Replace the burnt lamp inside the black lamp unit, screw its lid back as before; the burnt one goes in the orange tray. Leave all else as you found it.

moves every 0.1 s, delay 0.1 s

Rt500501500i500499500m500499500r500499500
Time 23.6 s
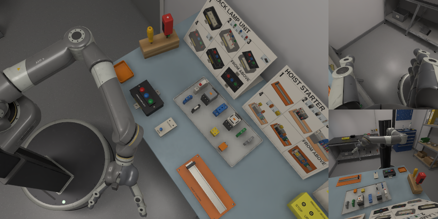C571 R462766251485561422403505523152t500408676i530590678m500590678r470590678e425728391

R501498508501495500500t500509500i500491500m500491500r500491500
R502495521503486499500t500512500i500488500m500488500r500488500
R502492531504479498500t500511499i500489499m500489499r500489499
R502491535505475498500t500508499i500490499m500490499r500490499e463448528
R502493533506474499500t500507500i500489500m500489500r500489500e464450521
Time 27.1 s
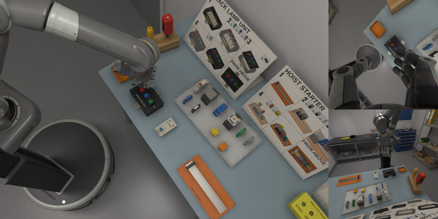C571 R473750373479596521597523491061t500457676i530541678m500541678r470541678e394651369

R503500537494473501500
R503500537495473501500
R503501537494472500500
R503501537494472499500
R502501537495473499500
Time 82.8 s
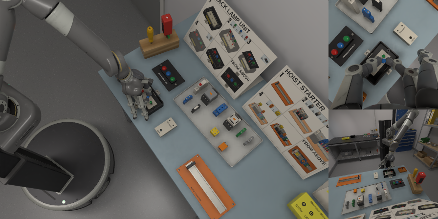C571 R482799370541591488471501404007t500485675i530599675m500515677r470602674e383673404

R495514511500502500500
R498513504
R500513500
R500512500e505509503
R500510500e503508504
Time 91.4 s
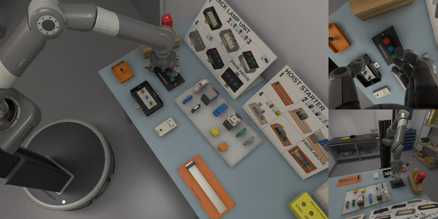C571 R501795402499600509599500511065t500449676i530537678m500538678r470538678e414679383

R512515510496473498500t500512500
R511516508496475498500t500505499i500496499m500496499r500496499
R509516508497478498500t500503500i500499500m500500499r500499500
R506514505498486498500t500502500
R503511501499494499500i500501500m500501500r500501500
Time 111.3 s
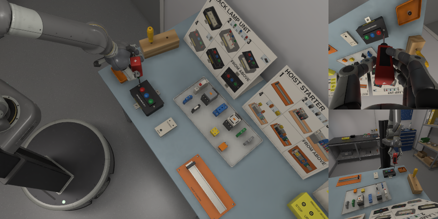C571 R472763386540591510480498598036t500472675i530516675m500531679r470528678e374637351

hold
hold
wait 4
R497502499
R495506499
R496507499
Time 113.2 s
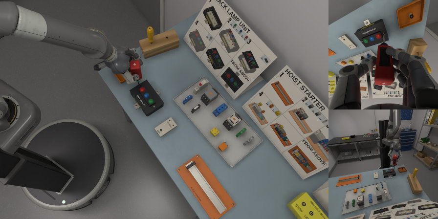C571 R471769386540591510480498598036t500472675i530516675m500531679r470528678e377638353

Rt500518494i500500499m500480494r500487496
hold
hold
R500505500t500519494i500499500m500479494
Rt500520493r500486496
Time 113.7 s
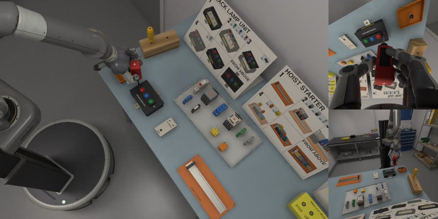C571 R471770386540591510480498598036t500472675i530515674m500531679r470527678e377638353

R499505500m500478493
R499505500
hold
hold
hold
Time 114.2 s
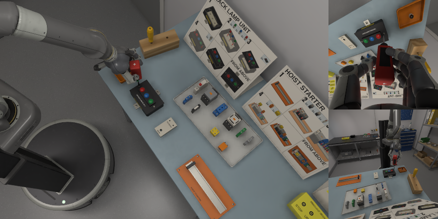C571 R471770386540591510480498598036t500472675i530515675m500531678r470527678e377638353

R500506500
Rt500519494m500479494r500487496
hold
R499505500
hold
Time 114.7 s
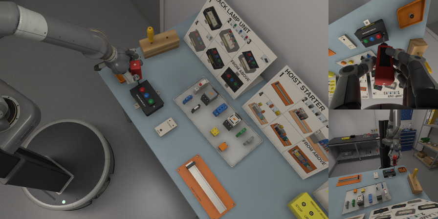C571 R471770386540591510480498598036t500472675i530515675m500531678r470527678e377638353

hold
hold
hold
R499505500
hold
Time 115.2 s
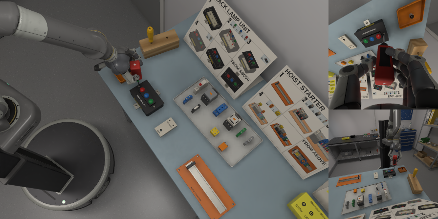C571 R471770386540591510480498598036t500472675i530515675m500531678r470527678e377638353

hold
R500505500
hold
R499506500
hold
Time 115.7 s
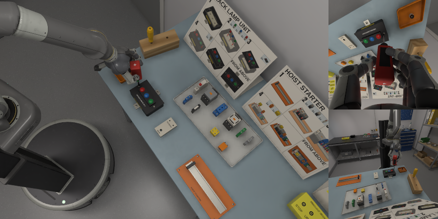C571 R471770386540591510480498598036t500472675i530515675m500531678r470527678e377638353

hold
hold
hold
hold
hold
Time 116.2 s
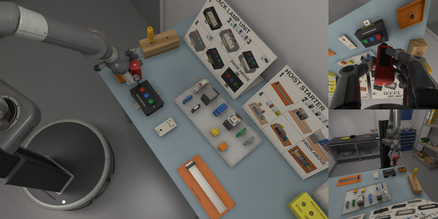C571 R471770386540591510480498598036t500472675i530515675m500531678r470527678e377638353

hold
hold
hold
hold
hold
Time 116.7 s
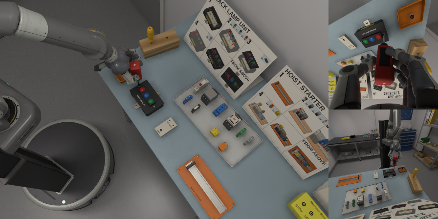C571 R471771386540591510480498598036t500472675i530515675m500531678r470527678e377638353

hold
hold
hold
hold
hold
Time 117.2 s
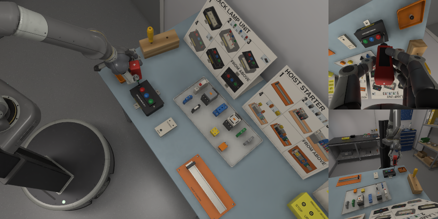C571 R470771386540591510478498598036t500472675i530514674m500531678r470527678e377638353

hold
Rt500518494i500502500m500479493
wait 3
Rt500520494i500500501m500478494r500486496
Rt500521493m500478493
hold
hold
R500502500t500520493
R500500500
R501499500501499500500
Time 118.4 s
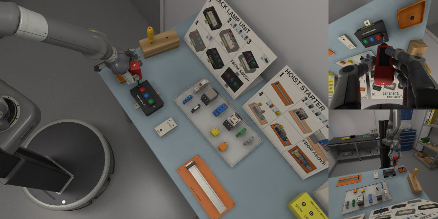C571 R470771386540591510478499598036t500471676i530514674m500530678r470527677e378638353

R501498500501497500500
R501497499501497500500
R501496500501497500500t500519494i500501500m500479494r500488496
R500493501
R499488500t500518494
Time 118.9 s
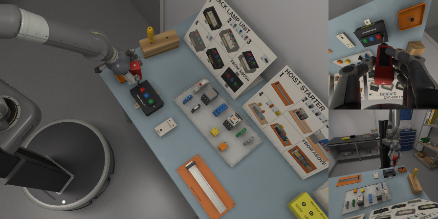C571 R471770386538591513473498596036t500471676i530514675m500530678r470526678e378638351

R498486500m500480494r500489497
R500484499
R502481498
R504481494
R510487485
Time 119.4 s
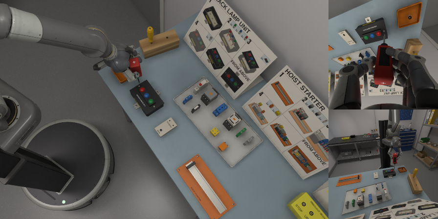C571 R471762385539591513473498596036t500471676i530515675m500530678r470526677e374636347

R517495476
R522500471
R524500468
R523499467499500500500e514504497
R522499469
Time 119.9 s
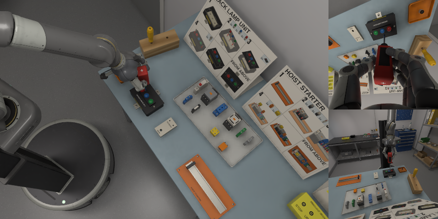C571 R481759373538591513473498596036t500471676i530515675m500530678r470526677e378637343

R518500476
R513501482
R507504489
R503506495
R500507499
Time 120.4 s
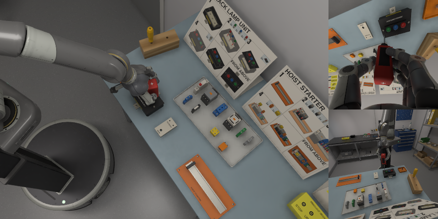C571 R489761360538592513472498596036t500471676i530515675m500530678r470526677e384639342

R499506500
hold
hold
hold
hold
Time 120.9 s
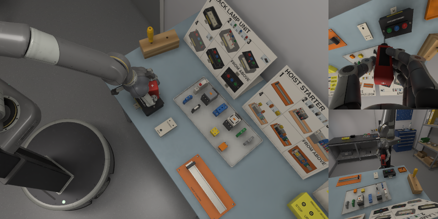C571 R490763360538591512473499596036t500471676i530515675m500530678r470526677e386639342

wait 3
R498505498
R497510496
R497510497
R499508499
R499506500
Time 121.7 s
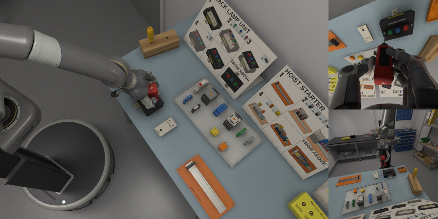C571 R489767359539591512473498596036t500471676i530515675m500530678r470526677e387640341

R500504500
R500503500
R499503500
R499503500
R499504500
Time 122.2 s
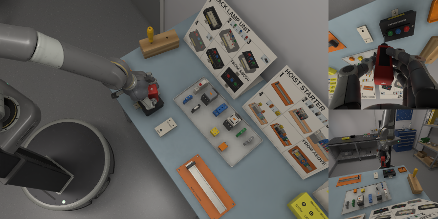C571 R489769359539591512473499596036t500471676i530515675m500530678r470526677e389641341

R500505500
R500506500
hold
R499506500
hold
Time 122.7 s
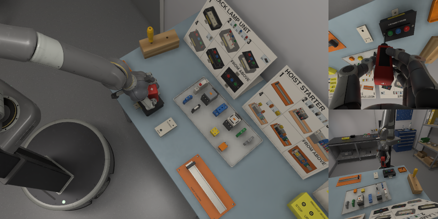C571 R489770359539591513472499596036t500471676i530515675m500530678r470526677e389641341

hold
hold
hold
hold
R500506500
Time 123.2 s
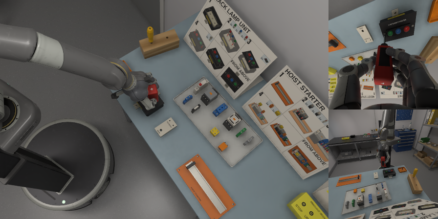C571 R489770359539591513472499596036t500471676i530515675m500530678r470526677e389641341

hold
R499506500
hold
hold
R500506500
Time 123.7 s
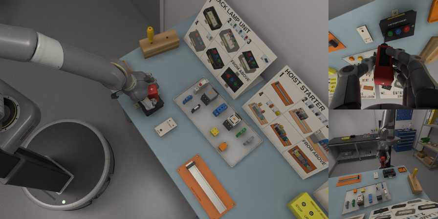C571 R489770359539591513472499596036t500471676i530515675m500530678r470526677e389641341

hold
hold
hold
R499506500
hold
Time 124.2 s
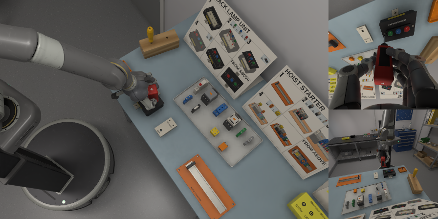C571 R489770359539591513472499596036t500471676i530515675m500530678r470526677e389641341

hold
R500506500
hold
hold
hold
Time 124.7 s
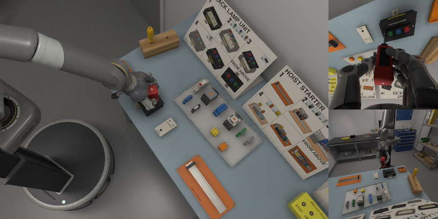C571 R489770359539591513472499596036t500471676i530515675m500530678r470526677e389641341

R499506500
hold
R500506500
R500506500
hold
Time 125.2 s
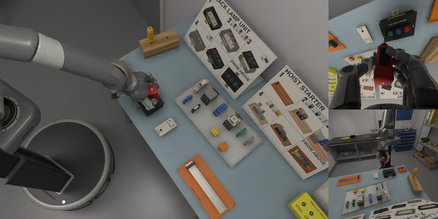C571 R489770359539591513472499596036t500471676i530515675m500530678r470526677e390641341

R499506500
hold
hold
hold
R499505500500500501500
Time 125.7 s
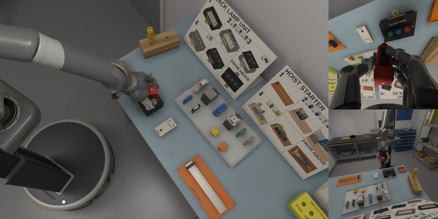C571 R489771359539591513472499596036t500471676i530515675m500530678r470526677e390641341

hold
hold
hold
Rt500519494m500479493r500488496
R501505499
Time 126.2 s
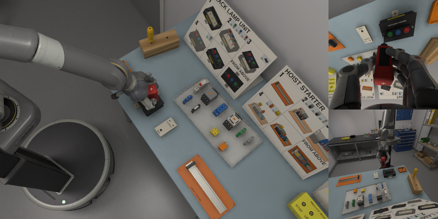C571 R489771359539591513471499596036t500471676i530515675m500530678r470527677e390641341

hold
hold
R501503498t500521493i500499500m500478493r500487496
R500501498
R500500499501500500500
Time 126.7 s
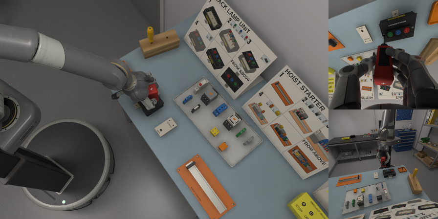C571 R489771359538591513470499595036t500471676i530515675m500530678r470527677e390641341

R501499499501498500500
R501498499501497500500
R501497499500497500500t500520494
R500493500
R500488500501500500500
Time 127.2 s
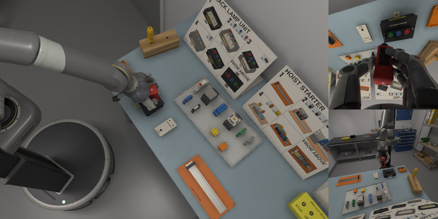C571 R489770359537592515465499594036t500471676i530514675m500530678r470526677e390641339

R499484499t500519494i500501500m500480494r500489497
R500483500i500502500r500490497
R501484509t500518494
R503485519m500481494
R505485532
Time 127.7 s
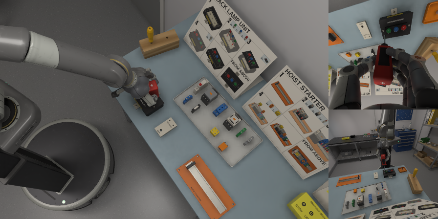C571 R489762361537591516465498594036t500471676i530515675m500530678r470526677e386639339

R506485542499500501500
R508485548
R509486551
R509487551
R508488552
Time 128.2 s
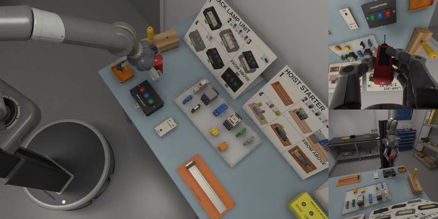C571 R494754386536592515465499594036t500471676i530516675m500530678r470526677e387641348

R508490552500499499500
R508492552499499499500e508512528
R509494552e510515530
R508497553500499500500e511517529
R508499552
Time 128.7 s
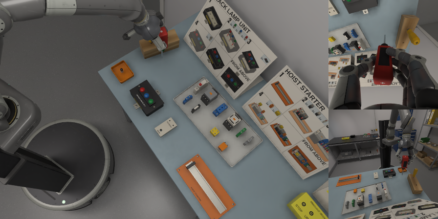C571 R499750415536592514464500593036t500471676i530516675m500530678r470526677e392647363

R509500552
R509503551
R508505549500499500500
R506505540
R505506531
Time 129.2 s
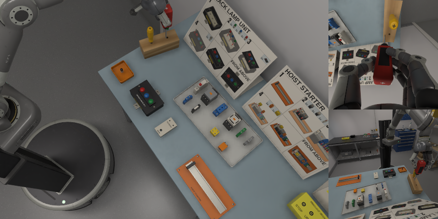C571 R503752444535593514463500593036t500471676i530516675m500530678r470526677e399660379

R503507517
R501507506
R500507500
R499507499
R500507500
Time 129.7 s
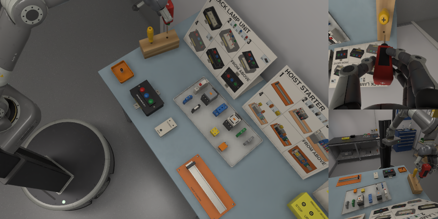C571 R504757450536592514463500593036t500471676i530516675m500530678r470526677e402667385

R500506500
R500503499
hold
hold
R499499500
hold
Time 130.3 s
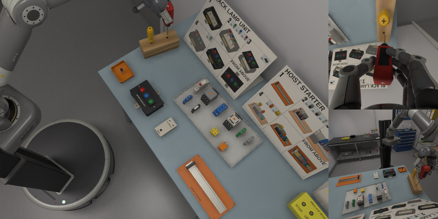C571 R504759450536592514463500593036t500471676i530516675m500530678r470526677e403668385

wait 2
R500503499498500500500t500519493m500480494
R500507498497501500500
R500509499
R500508500
R499510500
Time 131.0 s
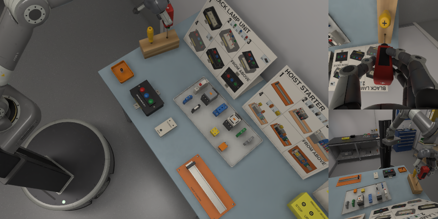C571 R504763450536593511464503593036t500471676i530516675m500530678r470526677e403670387

R499514500
R499519500
R500521499
R500519499
R500517499
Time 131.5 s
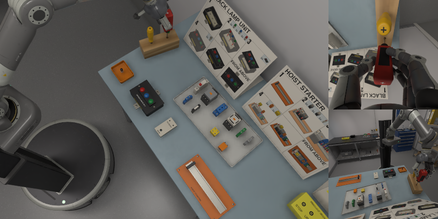C571 R504772450536593511464503593036t500471676i530516675m500530678r470526677e405673388

R500513499
R499509499
hold
R499500500
R500499500
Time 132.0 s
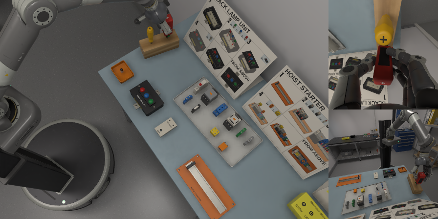C571 R504779450536593512464502593036t500471676i530516675m500530678r470526677e406675389

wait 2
R500500500t500515495m500485496r500493498
Rt500505499m500495499r500497500
Rt500499500i500501500m500501500r500501500
Rt500498500i500502500m500502500r500502500
Rt500497500i500504501m500503500r500503500
Rt500496500i500505501m500504500r500504500
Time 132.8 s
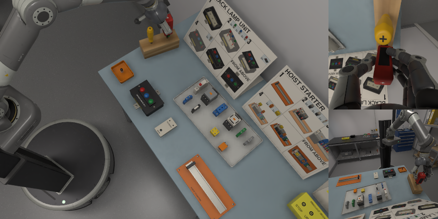C571 R504779450536593512464502593040t500469676i530516675m500532678r470528678e406675389

Rt500488500i500519502m500512500r500514500
Rt500488500i500524503r500517500
Ri500527502
Ri500512501m500501500r500504500
Ri500503500m500498500r500498500
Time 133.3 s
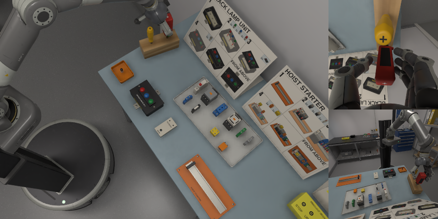C571 R504779450536593511464502593062t500458676i530539678m500544678r470544678e406675389

Ri500497500
hold
hold
R500498500
R500492500
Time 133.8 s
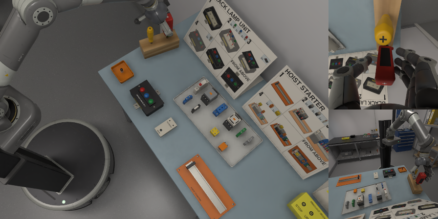C571 R504779450536593511464502593063t500456676i530542678m500542678r470542678e406675389

R499486500
R497481499
R495479498
R489478497
R482476498
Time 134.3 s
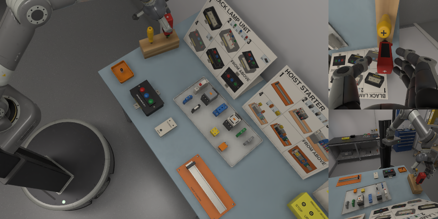C571 R503770449536593512464502593063t500456676i530542678m500542678r470542678e404671388

R475475502
R472475508
R469477513
R467478516
R471481514
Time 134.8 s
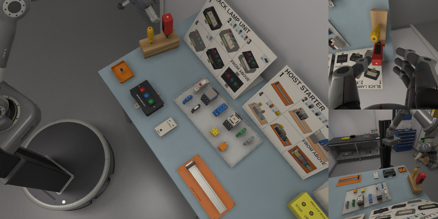C571 R488757453536593512464502593063t500456676i530542678m500542678r470542678e393660385

R479486510
R490493506
R498498502
hold
hold
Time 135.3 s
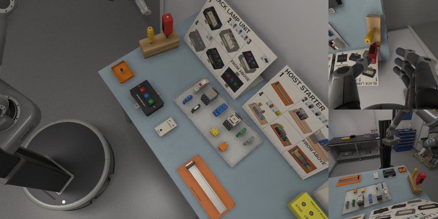C571 R480751457536593511464503593063t500456676i530542678m500542678r470542678e386656385

hold
hold
hold
hold
hold
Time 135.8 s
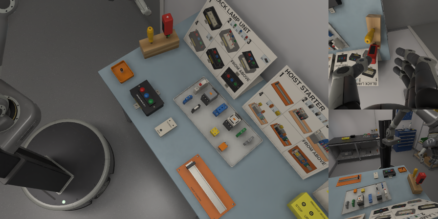C571 R480751457536593511464502593063t500456676i530542678m500542678r470542678e387657385

hold
hold
hold
hold
hold
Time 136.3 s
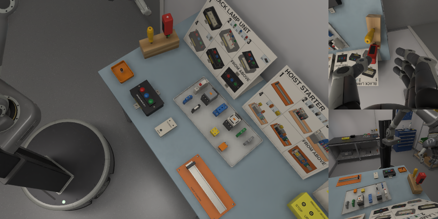C571 R480751457536593511464502593063t500456676i530542678m500542678r470542678e387657385

done
